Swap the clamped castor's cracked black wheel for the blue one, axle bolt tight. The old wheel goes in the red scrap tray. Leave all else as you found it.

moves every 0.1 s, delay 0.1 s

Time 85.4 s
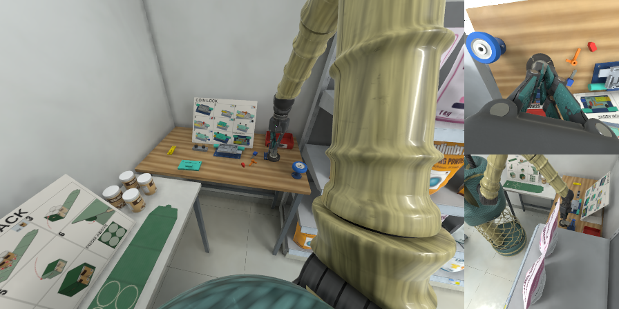C538 R551614412500600500416500554007e542469328 E470538

R468503479e481495490
R474510483e485499496
R486523490e492506510
R495535496e499514522
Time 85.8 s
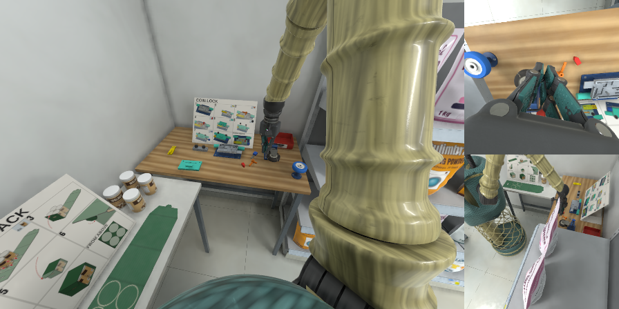C538 R539616405501600500416500554007e535469327 E470538

R499542500e502519529
R500541500e502520529
R499530499e501515521
R499517499e500509512
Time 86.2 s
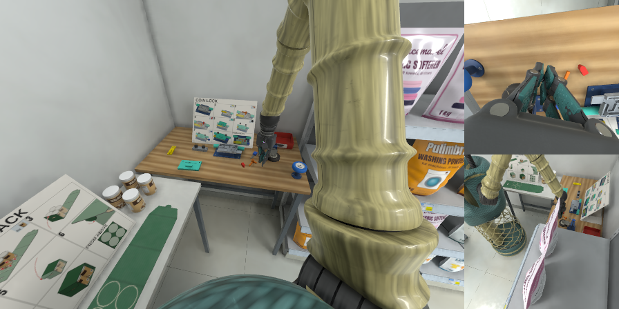C538 R539634404500600499416501554007e535477338 E470538

R500509499e501505507
R500506499e501504505
Re501502502
R500501500
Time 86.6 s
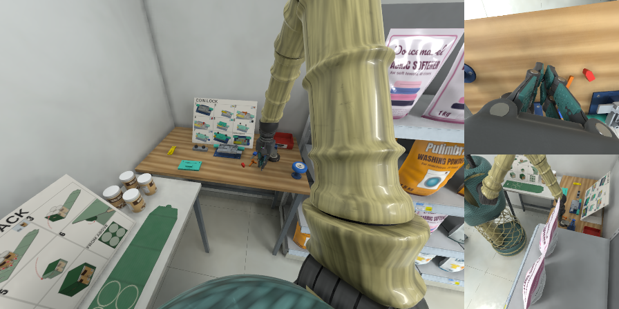C538 R539638404500600500416500554007e536478340 E470538

hold
hold
hold
hold
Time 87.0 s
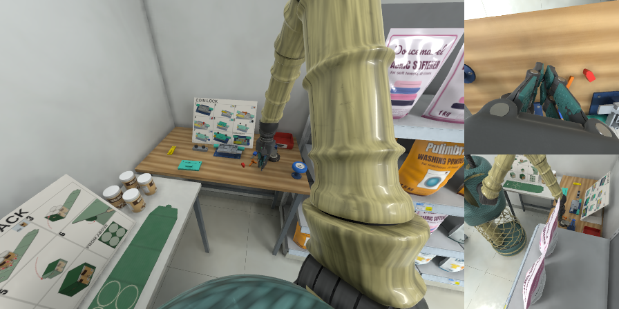C538 R539638404500600500416500554007e536478340 E470538

R500501500500500500510
R500501500500500500505
hold
hold
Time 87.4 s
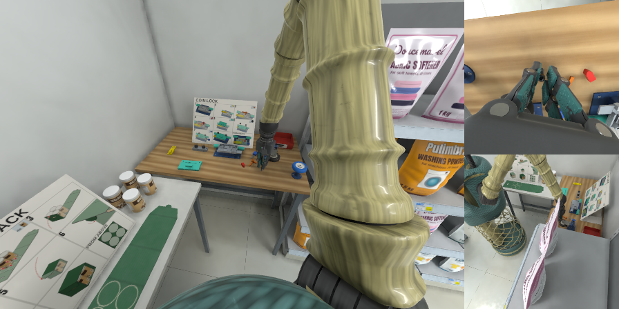C538 R539638404500600500416500554017e536478340 E470538

hold
hold
hold
hold
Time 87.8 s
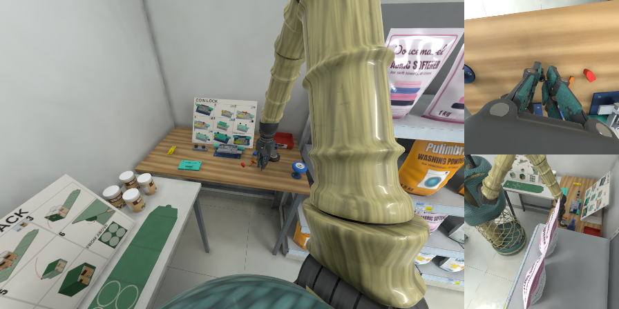C538 R539638404500600500416500554012e536478340 E470538

hold
hold
R500498499
R500493499
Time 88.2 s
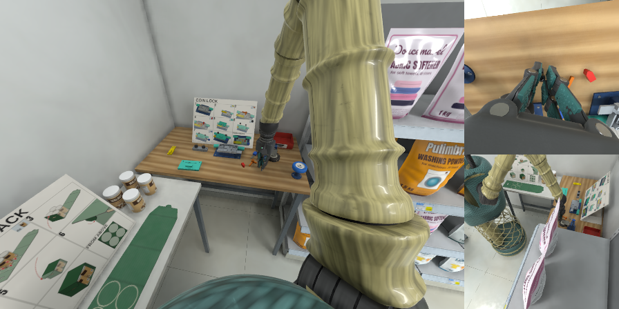C538 R539638404500600500416500554012e536478340 E470538

R500487500
R499482500
R499479500500500500532e498490486
R500479499e497490485
